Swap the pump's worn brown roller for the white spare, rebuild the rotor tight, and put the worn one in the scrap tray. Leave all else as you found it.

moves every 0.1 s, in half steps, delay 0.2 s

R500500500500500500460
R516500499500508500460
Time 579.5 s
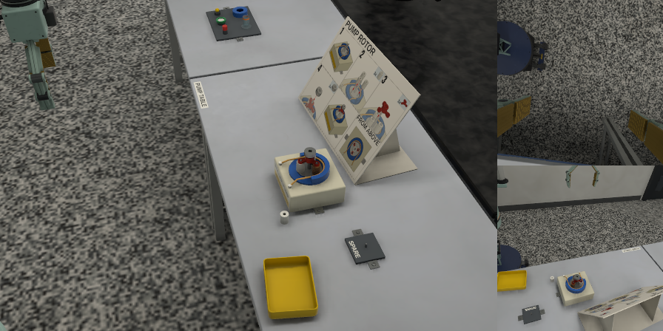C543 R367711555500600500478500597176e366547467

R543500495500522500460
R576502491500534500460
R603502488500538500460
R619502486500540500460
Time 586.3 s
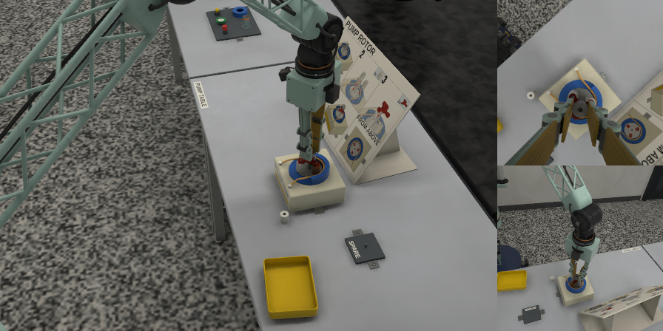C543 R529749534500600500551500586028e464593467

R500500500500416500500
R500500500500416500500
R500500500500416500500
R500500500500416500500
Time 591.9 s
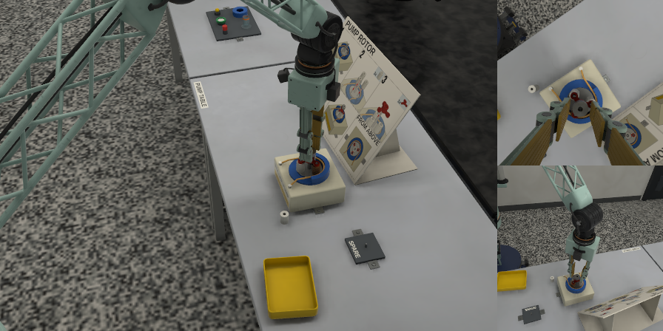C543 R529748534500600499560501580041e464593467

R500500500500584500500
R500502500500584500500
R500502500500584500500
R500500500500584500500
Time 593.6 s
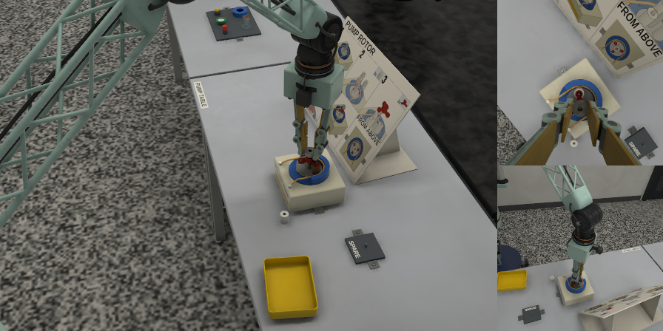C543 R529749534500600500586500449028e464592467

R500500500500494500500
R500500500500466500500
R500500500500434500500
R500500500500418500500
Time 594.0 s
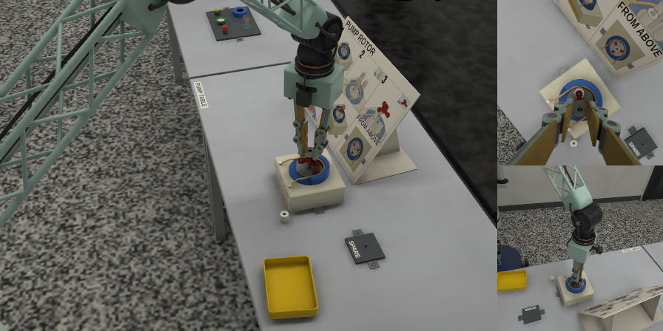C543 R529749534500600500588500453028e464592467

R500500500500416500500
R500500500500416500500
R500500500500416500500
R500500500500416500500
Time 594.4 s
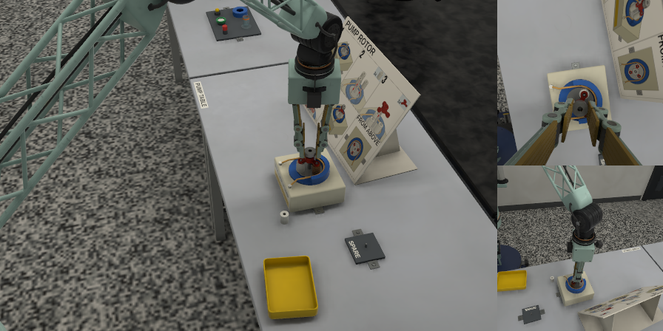C543 R529749534500600500599500510028e464592467

R500500500500416500500
R500500500500416500500
R500500500500416500500
R500500500500416500500
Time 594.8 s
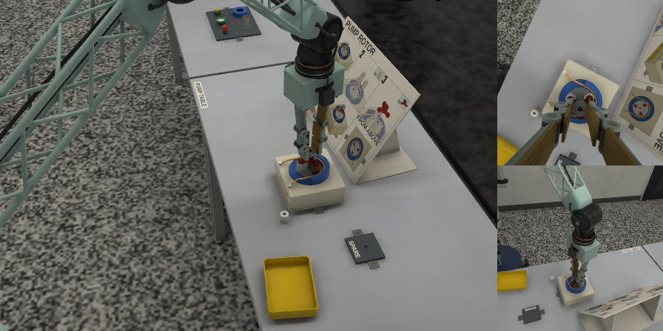C543 R529749534500600500580500560028e464592467

R500500500500416500500
R500500500500416500500
R500500500500416500500
R500500500500416500500
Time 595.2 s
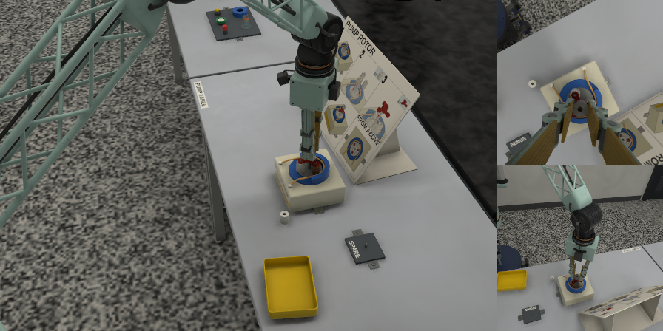C543 R530749534500600500530500595028e464592467

R500500500500416500500
R500500500500416500500
R500500500500416500500
R500500500500416500500
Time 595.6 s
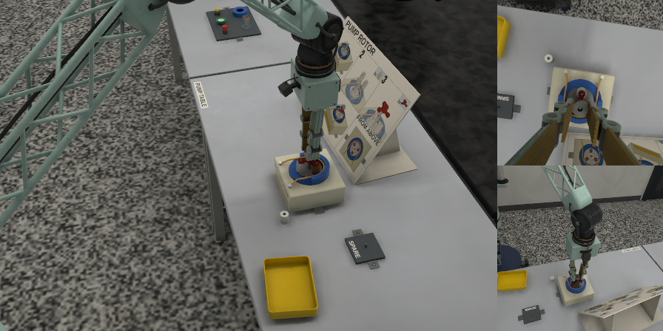C543 R530749534500600500469500595028e464592467

R500498500500416500500
R500498500500416500500
R500498500500416500500
R500498500500416500500
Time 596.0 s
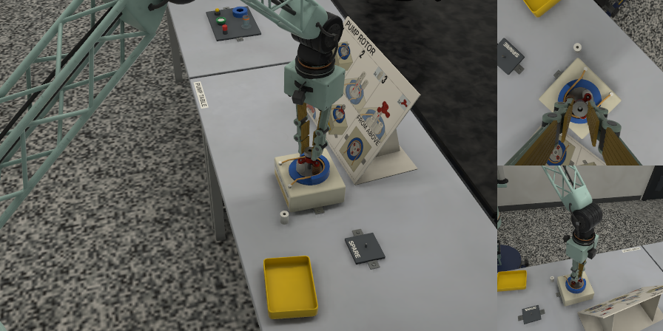C543 R530749534500600500420500559028e464592467

R500498500500416500500
R500496500500416500500
R500496500500416500500
R500496500500416500500
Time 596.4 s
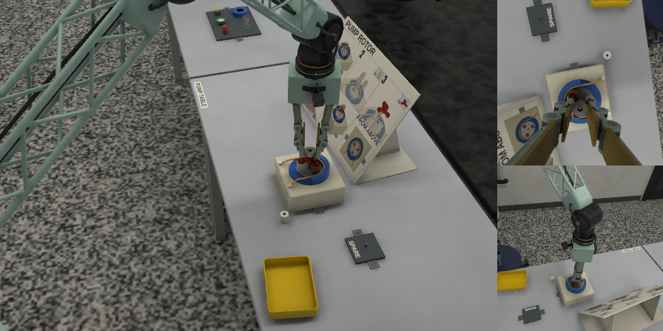C543 R529749534500600500400500502028e464592467

R500496500500416500500
R500496500500416500500
R500494500500418500500
R500494500500418500500
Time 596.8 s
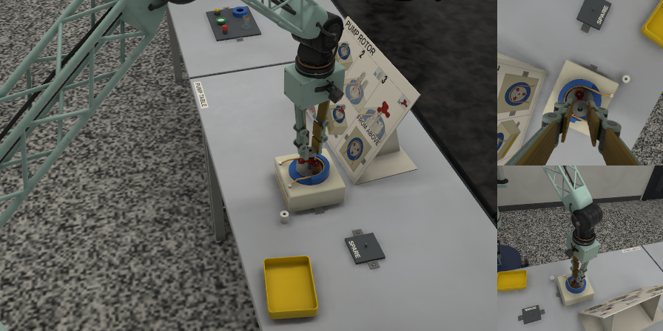C543 R529748534500600500418500443028e464592467

R500494500500416500500
R500494500500416500500
R500494500500426500500
R500494500500456500500
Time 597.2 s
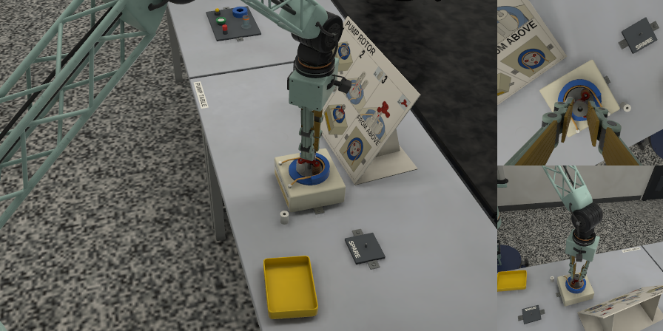C543 R529748534500600500466500406028e464592467

hold
hold
R500494500500500500513
hold
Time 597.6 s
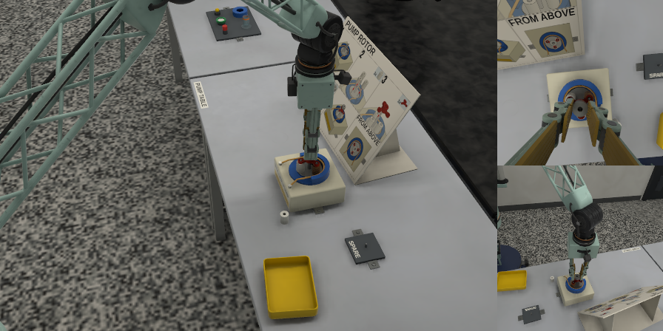C543 R529748534500600500500500400028e464592467

hold
hold
R499504498500502500500
R499502498500526500500
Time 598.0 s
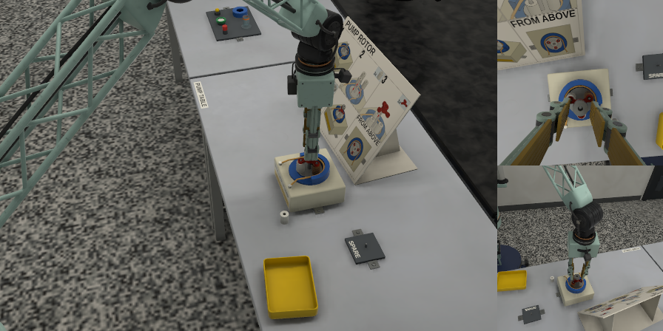C543 R529747534500600500500500400041e463592467

R500500500500558500500
R500500500500578500500
R500500500500584500500
R500500500500584500500
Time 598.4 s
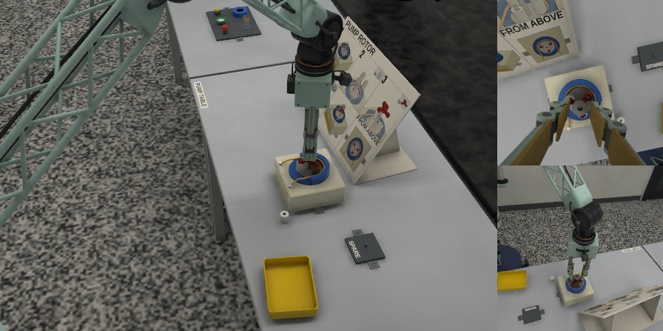C543 R529748534500600500480500402041e463592467

R500502500500584500500
R500502500500584500500
R500500500500584500500
R500500500500584500500
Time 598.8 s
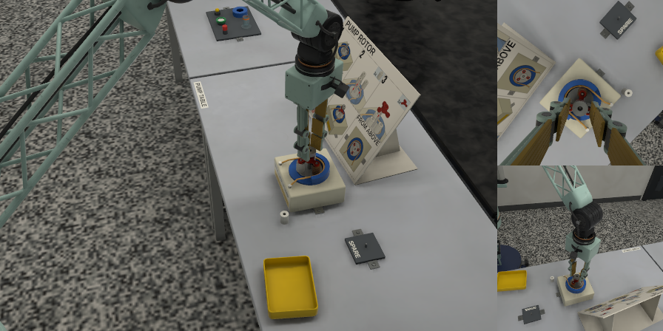C543 R529748534500600500427500432041e463592467

R500500500500584500500
R500502500500584500500
R500502500500584500500
R500500500500584500500
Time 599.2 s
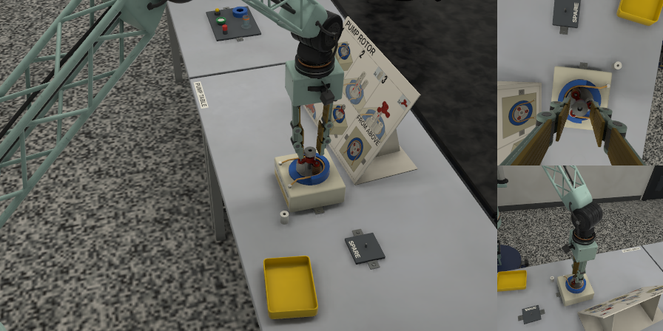C543 R529748534500600500401500487041e463592467

R500500500500584500500
R500500500500584500500
R500502500500584500500
R500500500500582500500
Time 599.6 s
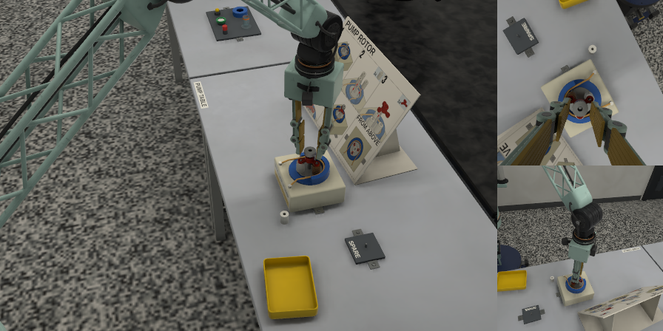C543 R529748534500600500416500554041e463592467

R500500500500584500500
R500500500500584500500
R500500500500584500500
R500500500500582500500
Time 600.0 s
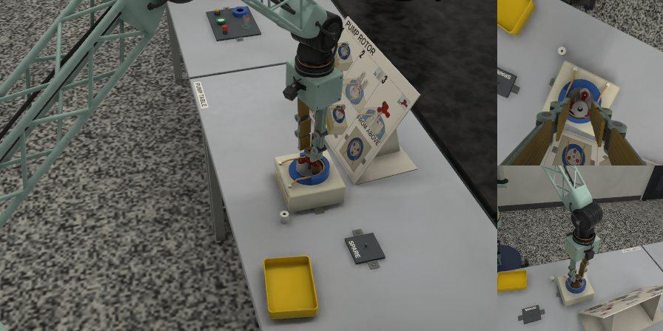C543 R529748534500600500456500590041e463592467

R500500500500582500500
R500502500500584500500
R500502500500584500500
R500500500500584500500
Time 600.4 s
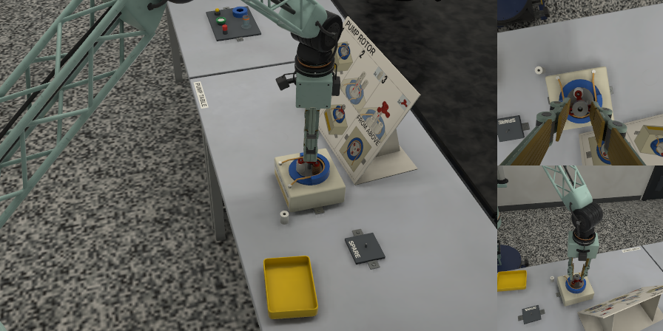C543 R529748534500600500523500597041e464592467

R500500500500584500500
R500500500500584500500
R500502500500584500500
R500500500502584499500
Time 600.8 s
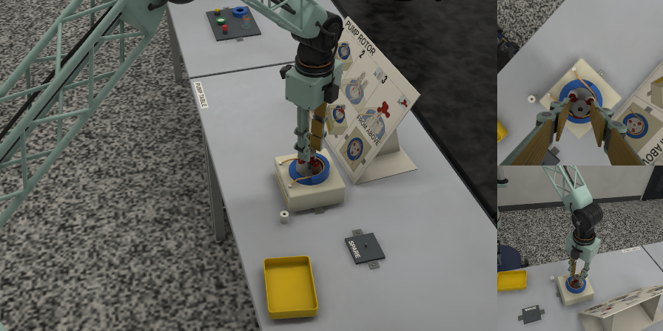C543 R529748534500600500576500565041e464593467

R500500500502584499500
R500500500500584500500
R500500500500584500500
R500502500500582500500
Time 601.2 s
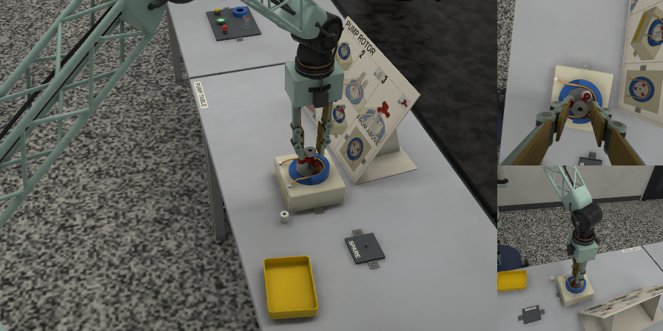C543 R529748534500600500600500509041e464592467

R500500500500580500500
R500500500500552500500
R500500500500520500500
hold
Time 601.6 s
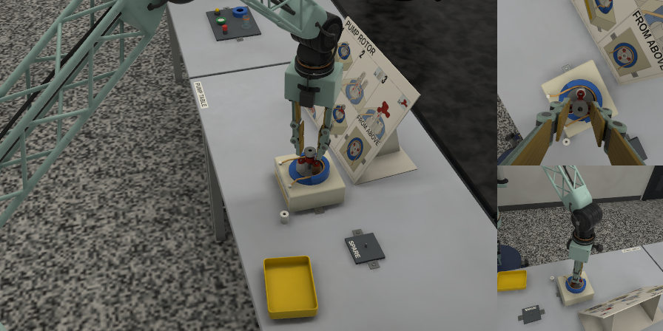C543 R529749534500600500590500457041e464592467

hold
R500502500500500500460
R500500500500500500500
hold
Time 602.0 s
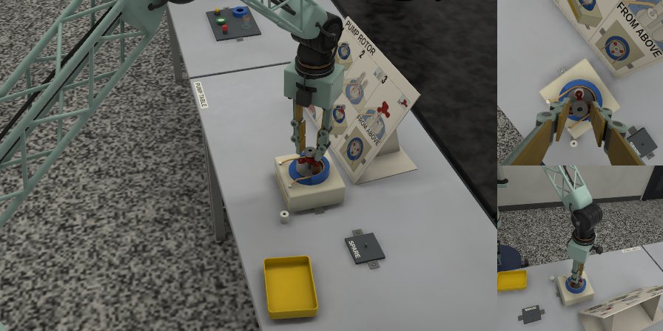C543 R529749534500600500586500449041e464592467

hold
hold
hold
R500500500500496500500
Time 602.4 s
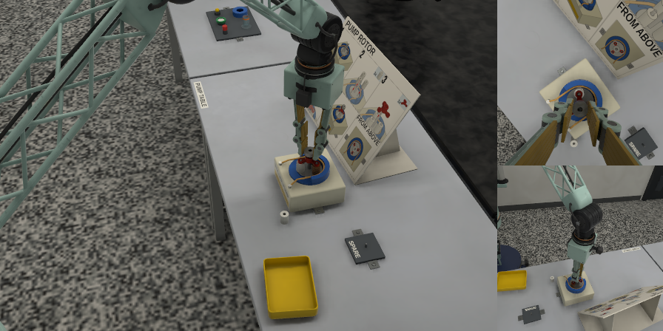C543 R529749534500600500586500449028e464592467

R500500500500468500500
R500500500500436500500
R500500500500420500500
R500500500500416500500
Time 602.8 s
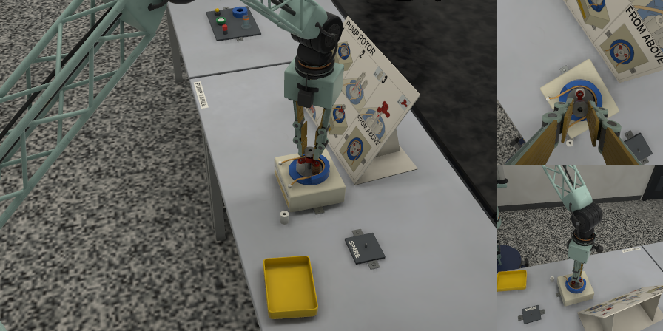C543 R529749534500600500593500463028e464592467

R500500500500416500500
R500500500500416500500
R500500500500416500500
R500500500500416500500
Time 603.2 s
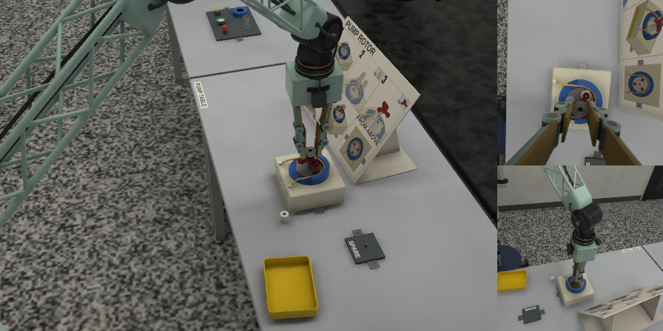C543 R529749534500600500595500531028e464592467

R500500500500416500500
R500500500500416500500
R500500500500416500500
R500500500500416500500
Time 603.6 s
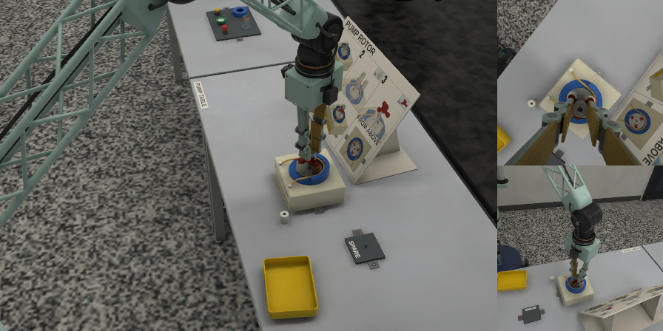C543 R529749534500600500559500581028e464592467

R500500500500416500500
R500500500500416500500
R500498500500416500500
R500498500500416500500
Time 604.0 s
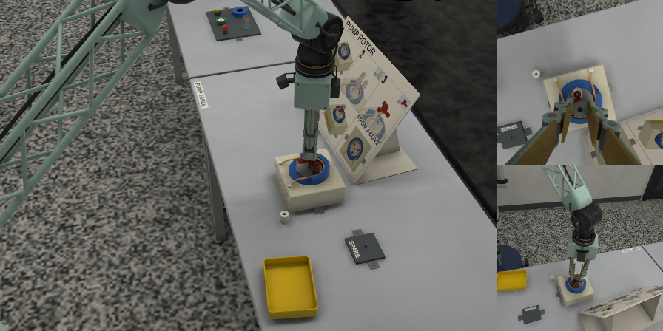C543 R529749534500600500509500600028e464592467

R500498500500416500500
R500498500500416500500
R500498500500416500500
R500498500500416500500
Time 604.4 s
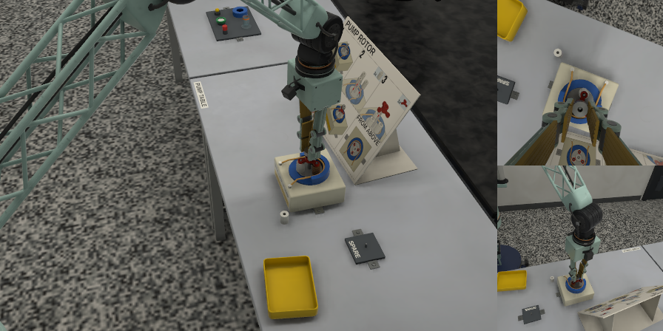C543 R529749534500600500443500582028e464592467

R500498500500416500500
R500498500500416500500
R500496500500418500500
R500496500500416500500
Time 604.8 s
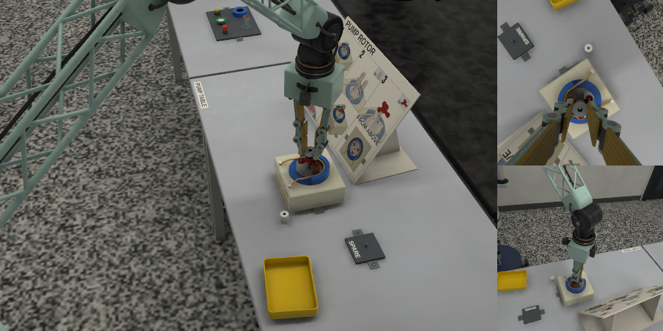C543 R529749534500600500409500541028e464592467

R500496500500416500500
R500496500500416500500
R500496500500416500500
R500494500500416500500
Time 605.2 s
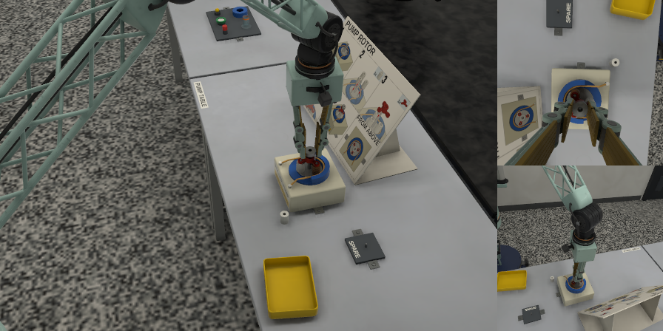C543 R529748534500600500402500480028e464592467

R500494500500416500500
R500494500500416500500
R500494500500416500500
R500494500500418500500
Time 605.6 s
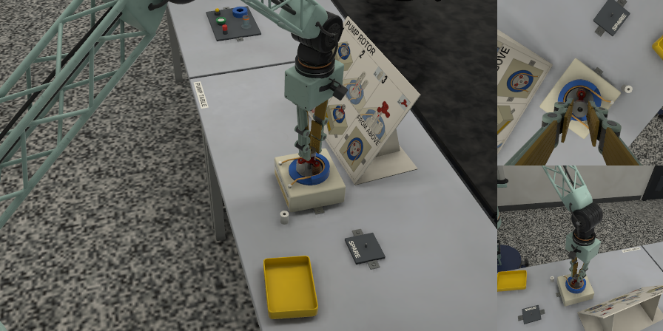C543 R529748534500600500432500427028e464592467

R500492500500416500500
R500492500500424500500
R500492500500454500500
R500492500500484500500
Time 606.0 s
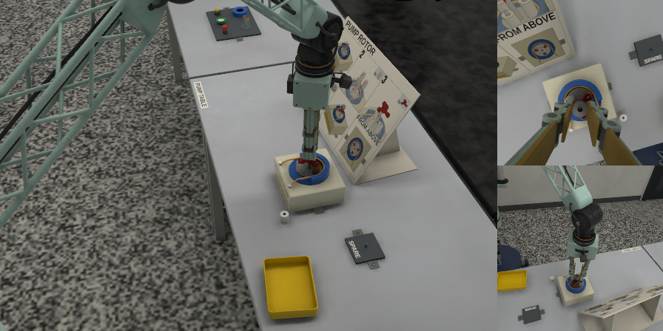C543 R529748534500600500486500401028e464592467

hold
hold
R500492500500500500513
hold
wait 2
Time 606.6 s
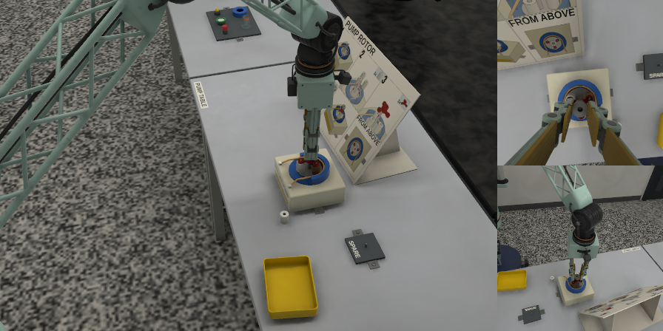C543 R529748534500600500500500400028e464592467

hold
hold
R499502498500508500500
R499502498500538500500
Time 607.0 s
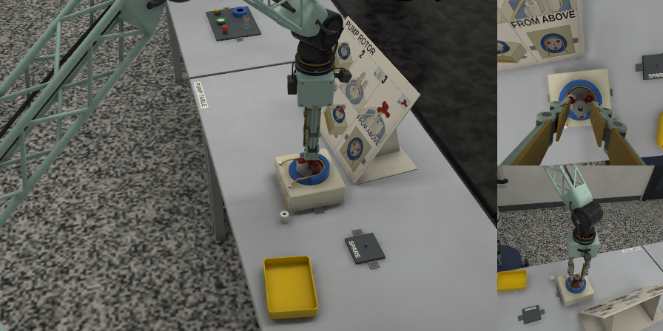C543 R530747534500600500500500400041e463592467

R500502500500568500500
R500500500500582500500
R500500500500584500500
R500500500500584500500
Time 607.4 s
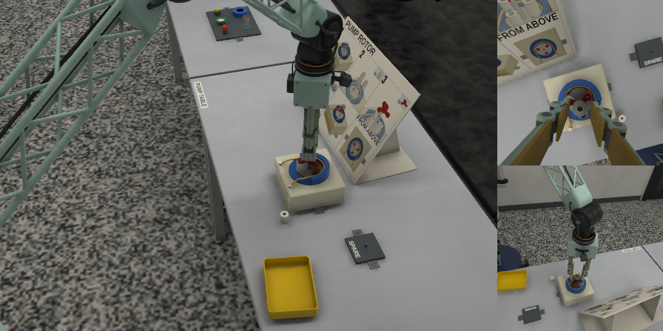C543 R529748534500600500474500403041e463592467

R500502500500584500500
R500502500500584500500
R500500500500584500500
R500500500500584500500
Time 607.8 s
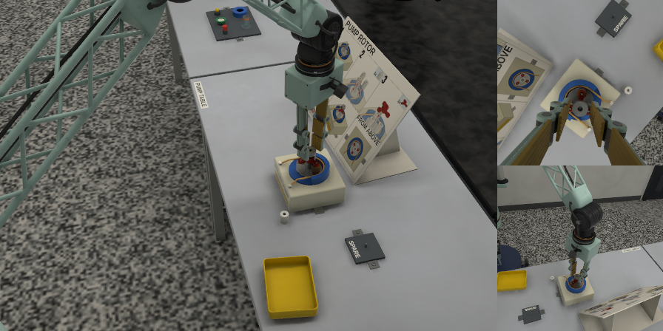C543 R529748534500600500418500443041e463592467

R500500500500584500500
R500500500500584500500
R500500500500584500500
R500500500500584500500
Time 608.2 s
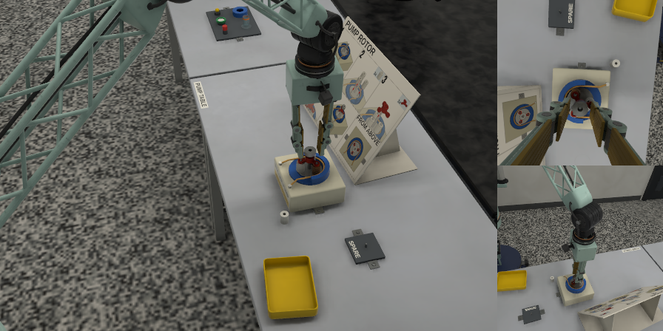C543 R530748534500600500400500501041e463592467

R500502500500584500500
R500502500500584500500
R500500500500582500500
R500500500500582500500
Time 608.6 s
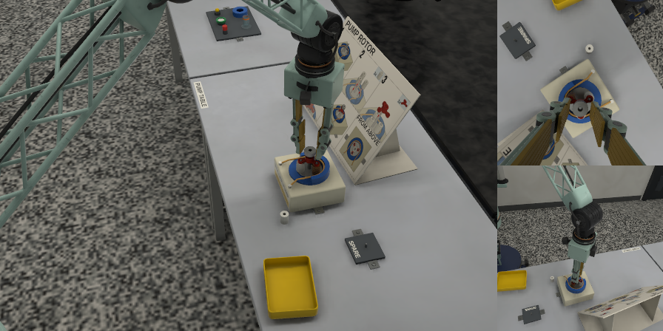C543 R529748534500600500419500559041e463592467

R500500500500584500500
R500502500500584500500
R500500500500584500500
R500500500500584500500
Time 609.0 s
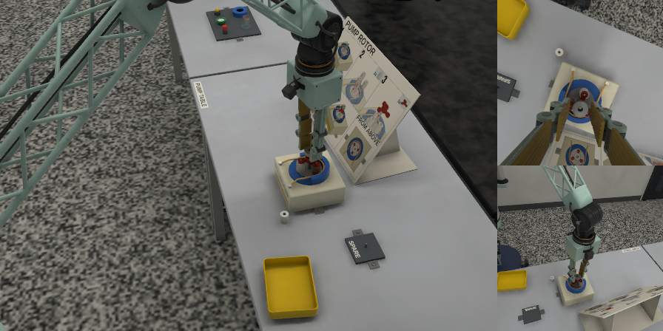C543 R530748534500600500461500592041e463592467

R500500500500584500500
R500500500500584500500
R500500500500584500500
R500500500500582500500
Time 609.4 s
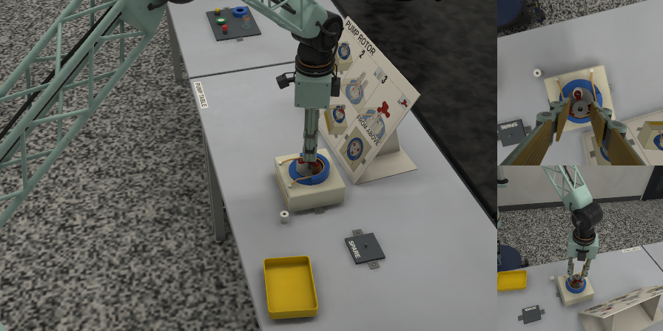C543 R529748534500600500522500598041e464592467

R500502500500584500500
R500502500500584500500
R500500500500584500500
R500500500502582499500
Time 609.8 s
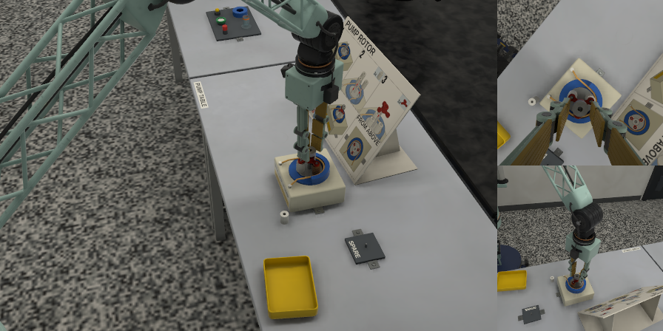C543 R529748534500600500575500567041e464592467

R500500500502584499500
R498500501500584500500
R500500500500584500500
R500502500500584500500
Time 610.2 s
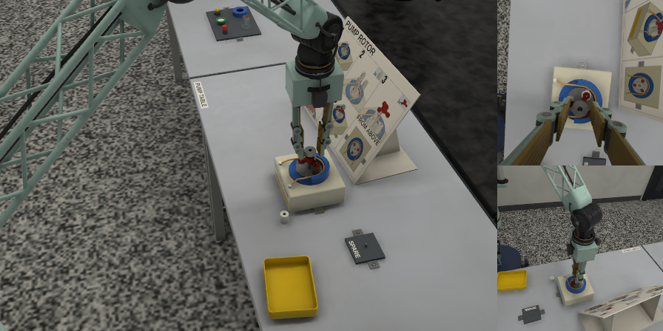C543 R530748534500600500599500511041e464592467

R500500500500570500500
R500500500500538500500
hold
R500500500500500500500
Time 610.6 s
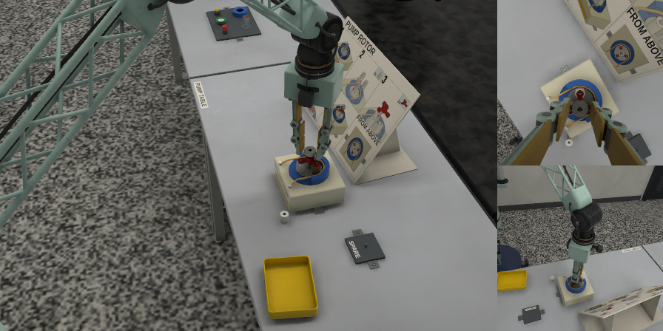C543 R530748534500600500589500454041e464592467

hold
R500500500500500500460
hold
hold
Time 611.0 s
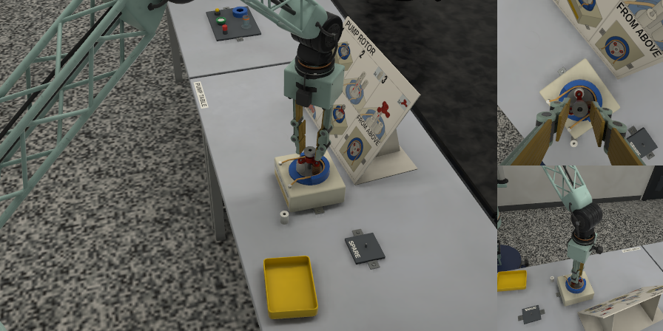C543 R529748534500600500586500449041e464592467

hold
hold
hold
R500502500500486500500
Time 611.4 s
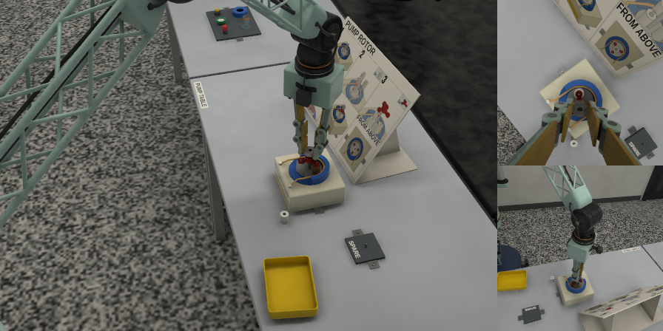C543 R529748534500600500586500449028e463592467

R500500500500454500500
R500500500500428500500
R500500500500418500500
R500500500500416500500
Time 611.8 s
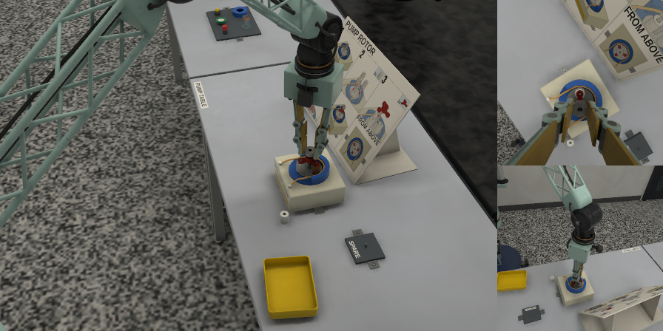C543 R529748534500600500595500469028e464592467

R500500500500416500500
R500500500500416500500
R500500500500416500500
R500500500500416500500
